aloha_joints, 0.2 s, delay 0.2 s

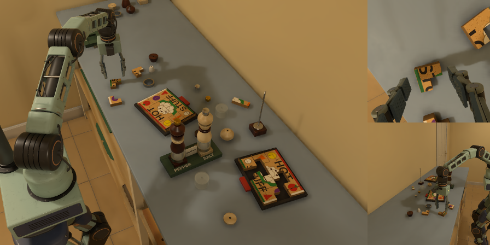R joints -58 61 -6 51 5 68 -22, 406 554 65, 0 0 -100, 97 -25 0, 67. Torso joints 388. Base. Camera 97 -806 1135, 30 63 -72, 90 -43 0
[-1.018, 1.071, -0.098, 0.890, 0.090, 1.180, -0.384, 0.48, 0.388, 0.000, 0.000, 0.000]

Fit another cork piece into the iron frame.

[-1.015, 1.117, -0.092, 0.895, 0.089, 1.129, -0.384, 0.48, 0.388, 0.000, 0.000, 0.000]
